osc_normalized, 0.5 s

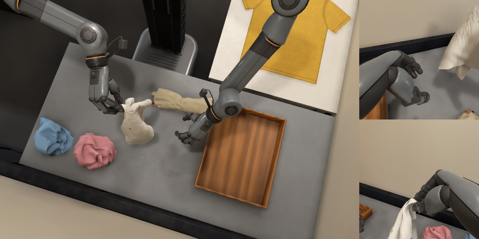R 584 107 365, 30 50 -81, 94 0 34, 0, tips 16 36 125, 24 50 125, 6 52 124, -13 48 121. L 546 304 164, -3 -59 -81, -100 6 0, 46, tips 17 -16 123, 26 -78 125, 6 -78 125, -15 -78 121. Base. Camera 721 349 1165, -19 -6 -98, -30 95 0

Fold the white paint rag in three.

[-0.035, 0.005, 0.190, 0.000, 0.000, 0.000, 1.00, 0.000, 0.000, 0.000, 0.000, 0.000, 0.000, 0.000, 0.000, 0.000, 0.000, 0.000, 0.000, 0.124, -0.139, 0.017, -0.288, -0.038, 0.197, -0.17, 0.000, 0.000, 0.000, 0.000, 0.000, 0.000, 0.000, 0.000, 0.000, 0.000, 0.000, 0.000, 0.000, 0.000, 0.000]
